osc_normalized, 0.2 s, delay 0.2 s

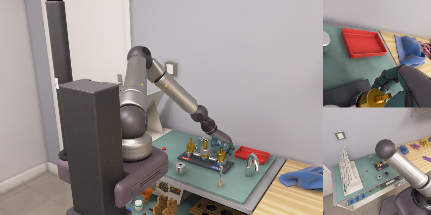R 560 -101 81, -1 0 -100, 64 -76 -1, 33, tips 18 24 124, 24 73 125, 6 72 125, -10 43 56, -22 42 51. Base. Camera -608 -609 724, 77 56 -32, 58 -81 -1

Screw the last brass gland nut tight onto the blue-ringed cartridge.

[0.000, -0.003, 0.003, -0.011, 0.003, -0.405, 0.61, 0.000, 0.000, 0.000, 0.000, 0.000, 0.000, 0.000, 0.000, 0.000, 0.000, 0.000, 0.000, 0.000, 0.000, 0.000, 0.000, 0.000, 0.000]
